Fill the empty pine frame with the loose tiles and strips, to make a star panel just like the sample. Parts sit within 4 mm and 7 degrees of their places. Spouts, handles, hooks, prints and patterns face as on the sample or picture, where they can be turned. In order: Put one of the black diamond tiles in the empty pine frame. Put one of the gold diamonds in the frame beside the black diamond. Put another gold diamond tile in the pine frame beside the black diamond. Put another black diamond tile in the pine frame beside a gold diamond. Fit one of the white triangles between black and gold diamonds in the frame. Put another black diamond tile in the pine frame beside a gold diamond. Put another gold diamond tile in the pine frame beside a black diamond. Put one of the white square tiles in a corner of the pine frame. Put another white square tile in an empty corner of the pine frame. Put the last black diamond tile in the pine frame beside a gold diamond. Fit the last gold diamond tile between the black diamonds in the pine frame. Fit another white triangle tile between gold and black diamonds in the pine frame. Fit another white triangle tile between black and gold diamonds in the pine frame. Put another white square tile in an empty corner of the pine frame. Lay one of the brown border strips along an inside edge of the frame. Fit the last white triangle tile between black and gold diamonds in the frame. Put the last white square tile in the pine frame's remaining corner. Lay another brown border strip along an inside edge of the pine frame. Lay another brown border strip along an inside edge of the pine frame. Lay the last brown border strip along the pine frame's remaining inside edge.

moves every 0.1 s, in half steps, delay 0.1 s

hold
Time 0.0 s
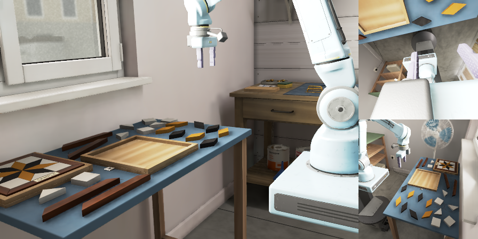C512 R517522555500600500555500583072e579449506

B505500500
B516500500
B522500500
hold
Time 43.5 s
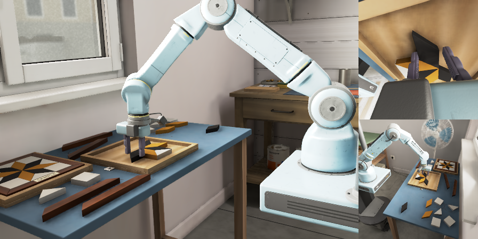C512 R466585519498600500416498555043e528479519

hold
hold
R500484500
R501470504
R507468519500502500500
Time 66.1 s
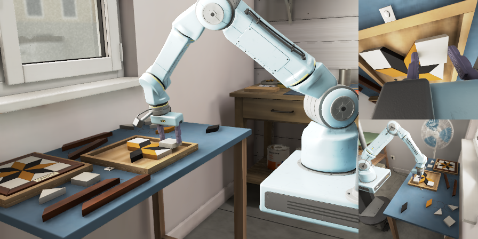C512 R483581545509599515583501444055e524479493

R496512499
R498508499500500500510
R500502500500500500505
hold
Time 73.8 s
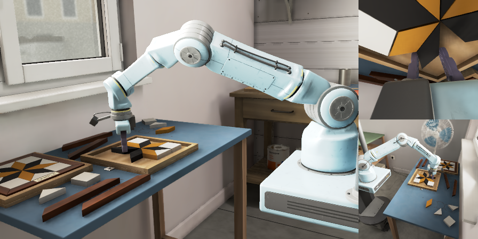C512 R450584542501600501519501402046e509502496

hold
hold
hold
R500486500
R501472504
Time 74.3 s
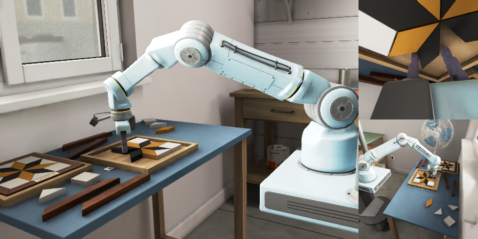C512 R450584542501600501519501402043e509501496

R507468519500498500500
R515474539500496500506
R527480567
R536486585500496500500
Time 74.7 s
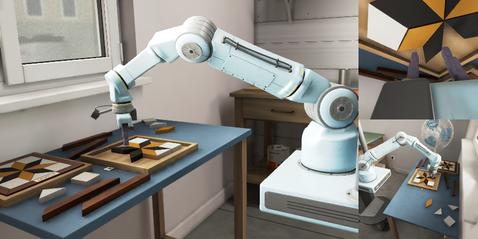C512 R453577551501600501521501402049e511498501

R542494598
R543498602498496501500
R543500602500496500500
R543500604500496500500
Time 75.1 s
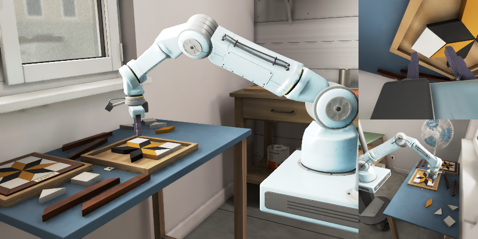C512 R462576570501600500524500403049e514497515

R543500604500496500500
R544502606500496500500
R541504603500496500500
R540506601500496500500
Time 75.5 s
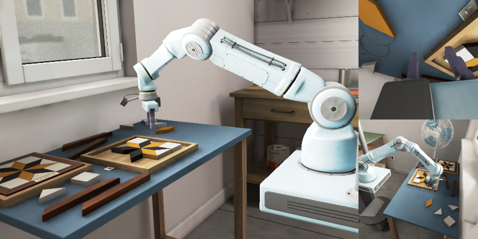C512 R471577593501600500527500404049e517501532

R538510593501496502500
R533516576
R520518550500498500500
R512518530500498500500
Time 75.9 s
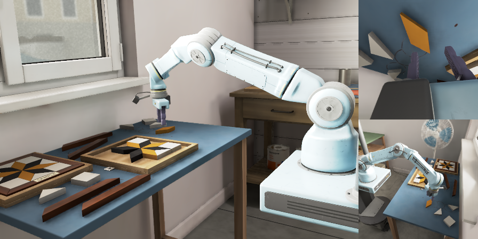C512 R479579611500600500529500404049e521508546

R504510513
hold
hold
hold
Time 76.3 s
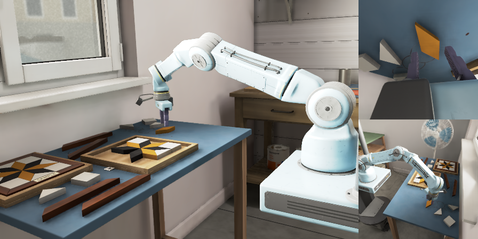C512 R480581614500600500530500405049e522509547

hold
R500510500
R500520500
R500522500
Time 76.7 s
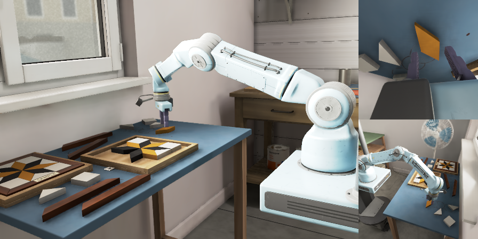C512 R480584614500600500530500405049e521510547

R501518498500500500487
R501510496
R501504496
hold
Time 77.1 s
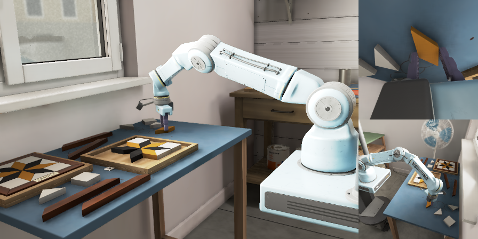C512 R480586613500600501530500405038e521510547

R499500498500500500496
hold
hold
R500488500
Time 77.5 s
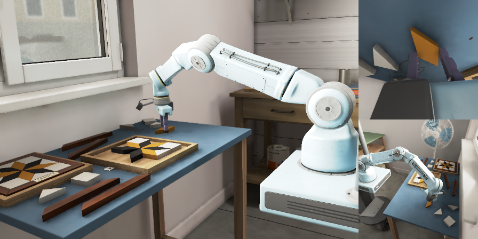C512 R480586613500600501530500405038e521510547

R499476498
R495464483
R487460462499502498500
R476462436499504498500
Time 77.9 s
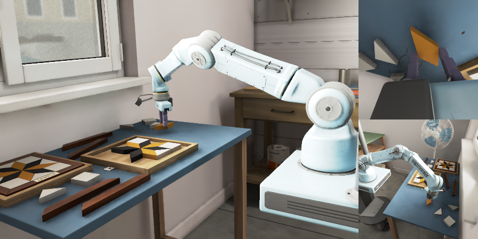C512 R479579609501600500529500404038e521505543

R468472415e480464429
R465484402500504500500
R464496400
R464500398500504500500
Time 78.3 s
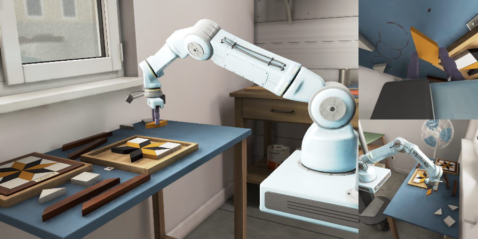C512 R471575589501600500527500404038e517498527

R463500396
R464498398500504500500
R464500400
R464500398500504500500
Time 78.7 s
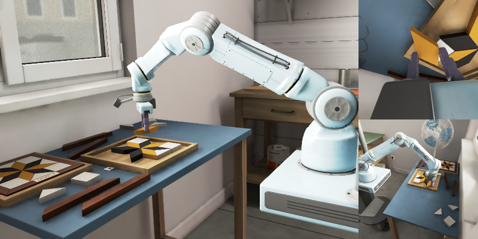C512 R463575567500600501524501403038e515494510

R463500396
R463500396500502500500
R467504401500504500500
R469508409
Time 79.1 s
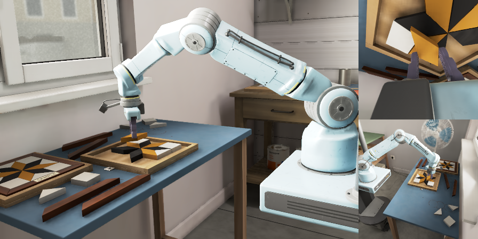C512 R455575544500600501521501402038e513494495

R473510424498502501500
R481510447498502501500
R490508470500502500500
R495506489
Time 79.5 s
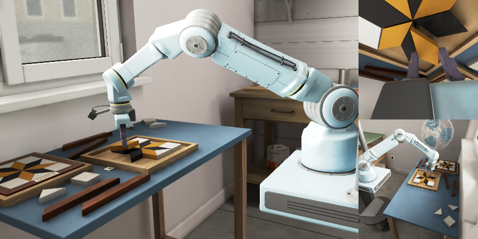C512 R451577532500600501520501402038e513496488

hold
hold
hold
hold
R502510499
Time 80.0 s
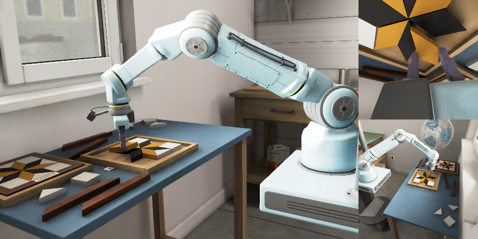C512 R451578532500600501520501402038e513496488

R502520499501500502500
R505520503
R508514506
R508510506
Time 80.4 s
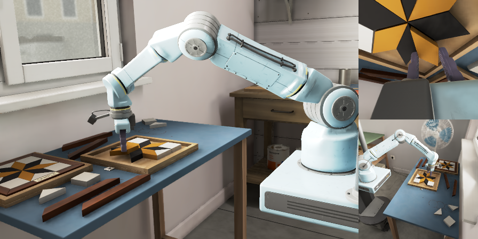C512 R452581532499600501520501402038e512497488

R503508503500500500510
R501504502500500500505
hold
hold
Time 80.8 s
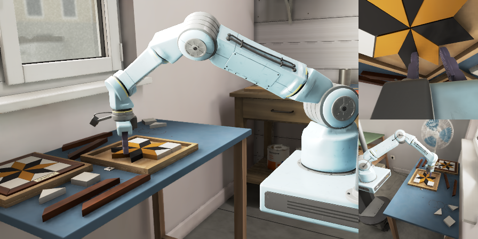C512 R452583533499600501520501402043e512497488

hold
hold
R499492498
R497484497
R489476484499492504500
